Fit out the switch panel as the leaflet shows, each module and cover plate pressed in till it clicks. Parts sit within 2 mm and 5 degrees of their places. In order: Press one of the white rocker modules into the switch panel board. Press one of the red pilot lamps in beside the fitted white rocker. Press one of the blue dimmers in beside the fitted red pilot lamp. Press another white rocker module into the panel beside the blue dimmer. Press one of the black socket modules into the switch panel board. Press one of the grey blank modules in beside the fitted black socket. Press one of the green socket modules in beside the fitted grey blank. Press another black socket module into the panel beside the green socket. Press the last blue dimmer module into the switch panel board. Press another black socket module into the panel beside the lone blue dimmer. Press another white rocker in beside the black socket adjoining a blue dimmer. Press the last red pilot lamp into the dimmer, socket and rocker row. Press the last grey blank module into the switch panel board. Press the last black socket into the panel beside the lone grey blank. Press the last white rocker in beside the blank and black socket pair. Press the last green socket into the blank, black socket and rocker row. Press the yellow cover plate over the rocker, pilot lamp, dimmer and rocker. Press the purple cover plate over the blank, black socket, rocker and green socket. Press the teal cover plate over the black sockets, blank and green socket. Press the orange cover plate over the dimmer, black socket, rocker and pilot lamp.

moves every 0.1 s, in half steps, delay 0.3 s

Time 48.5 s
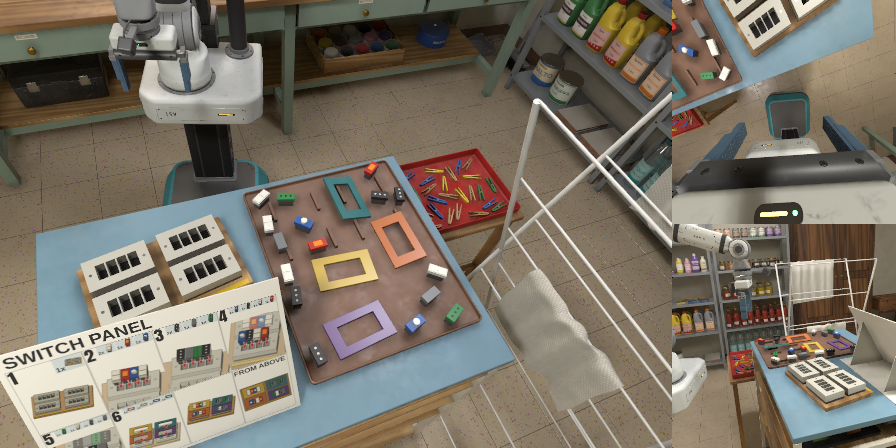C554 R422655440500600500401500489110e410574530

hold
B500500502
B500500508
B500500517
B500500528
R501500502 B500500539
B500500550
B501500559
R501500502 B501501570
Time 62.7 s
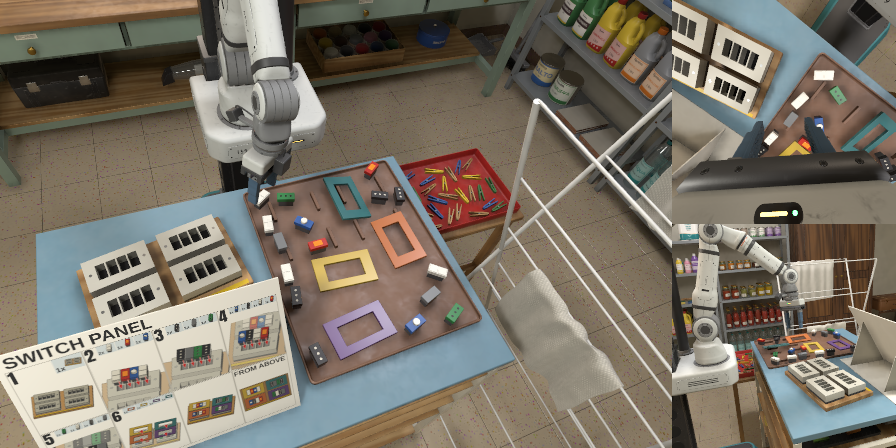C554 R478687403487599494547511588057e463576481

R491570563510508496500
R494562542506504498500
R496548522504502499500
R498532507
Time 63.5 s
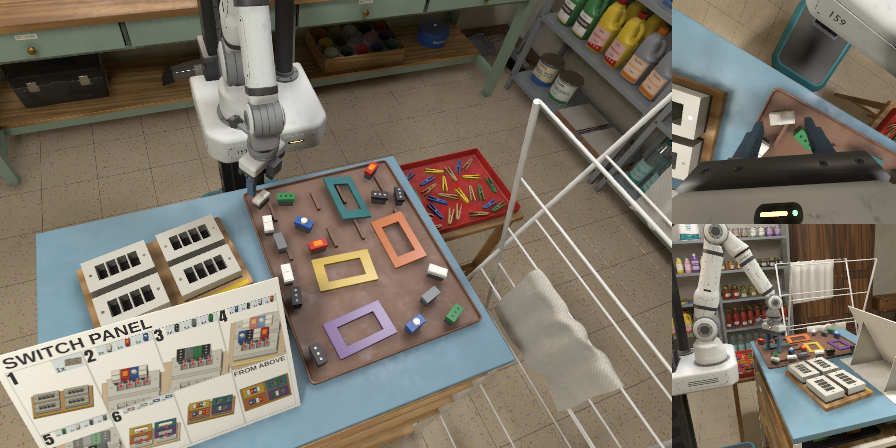C554 R474713427492599508555498583057e464578474

R500504500
hold
hold
hold
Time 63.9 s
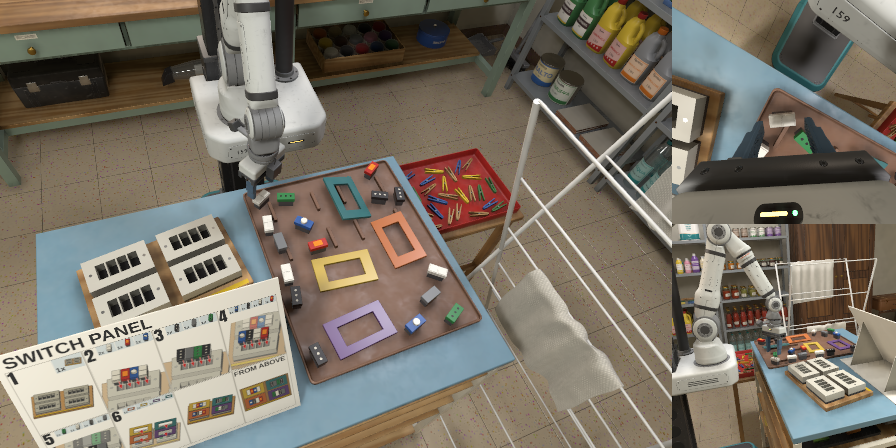C554 R474715428492599508555498583057e465578472

R500516497
R500534494
R502540493
R500532497
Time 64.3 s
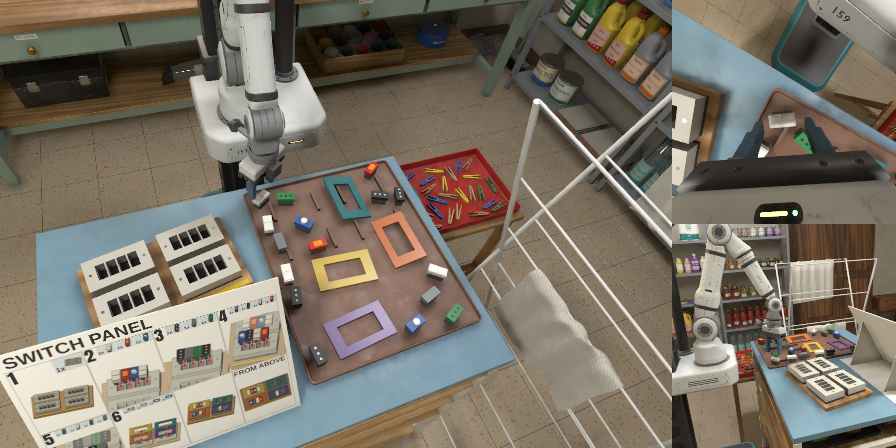C554 R474715428492599507555498583057e465578472

R500518500
hold
R500500500
hold
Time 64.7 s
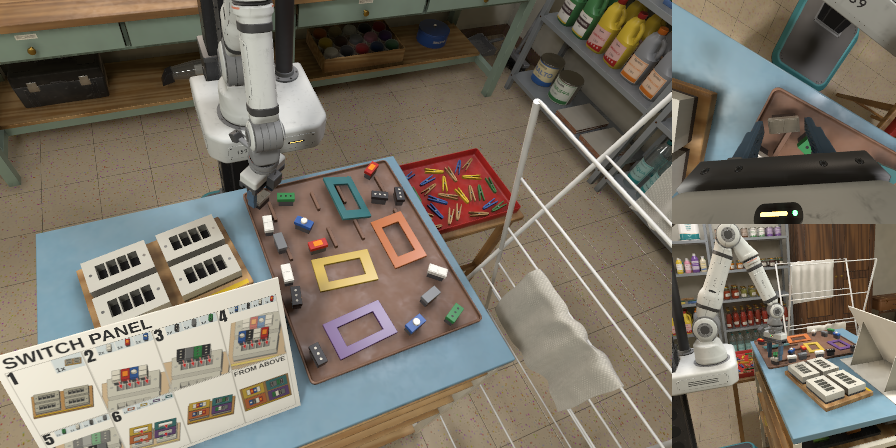C554 R474723427492599508555498583057e467581464

R500500500500500500477
hold
hold
hold
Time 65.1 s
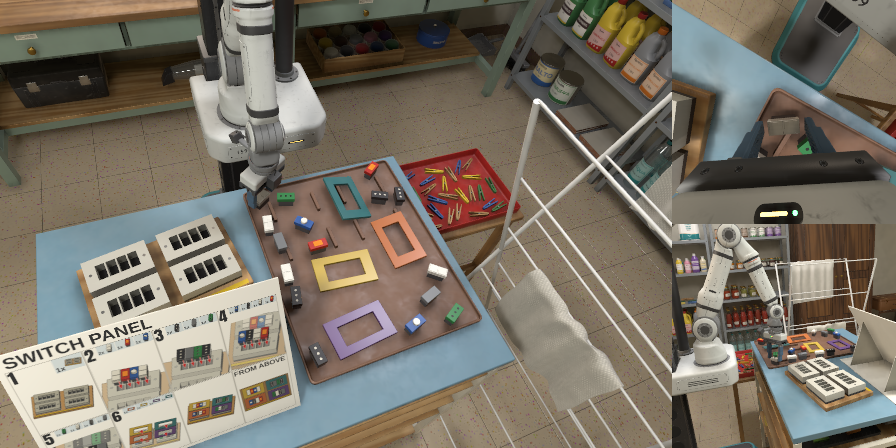C554 R474723427492599508555498583057e467582463

hold
hold
R500496500
R499478498
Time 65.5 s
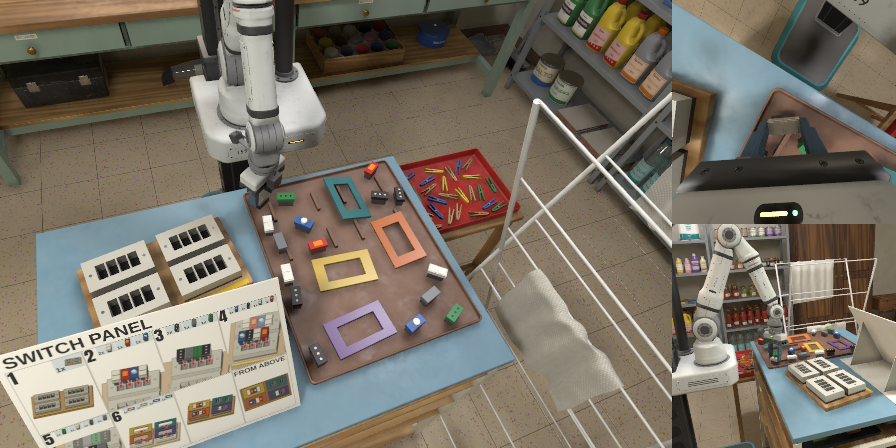C554 R474723427492599508555498583044e467582463

R495456497
R487432491499494498500
R476418481500488500500
R457420466500482500500
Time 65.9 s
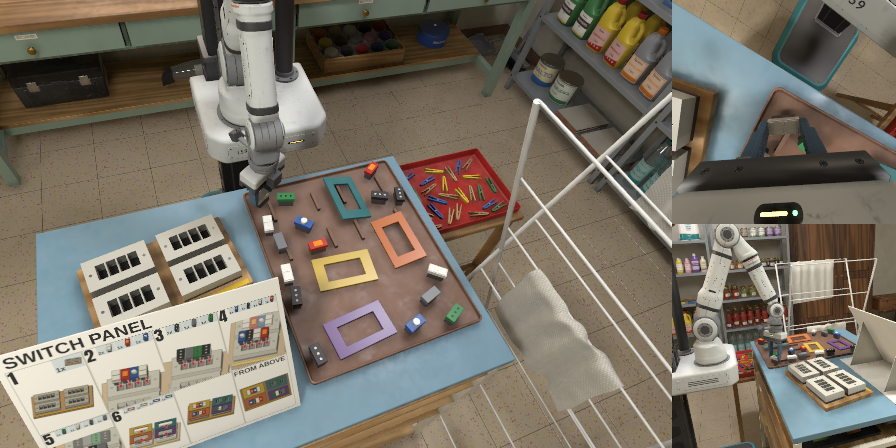C554 R474720426492599508555498583043e467581465

R438434450500476500500
R424454439500468500500
R417472434500464500500
R411488431498464501500
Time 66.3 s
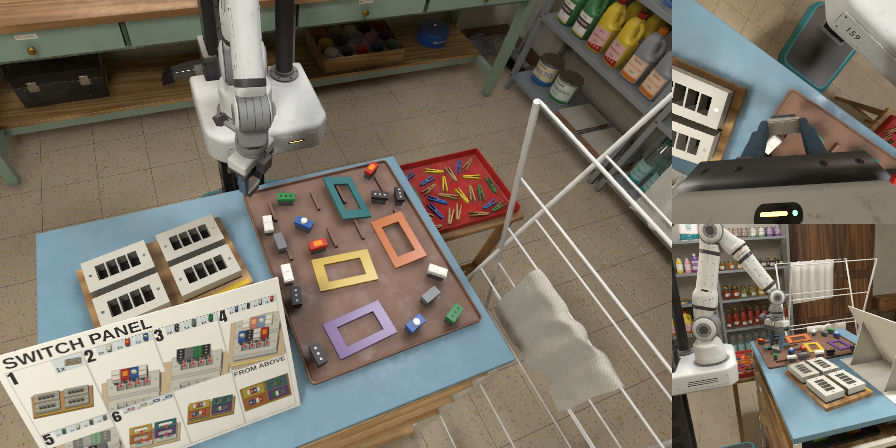C554 R467704421493600506546498589043e461577478

R410498430498464501500
R410502430498462501500
R410504430498462501500
R410504430498462501500
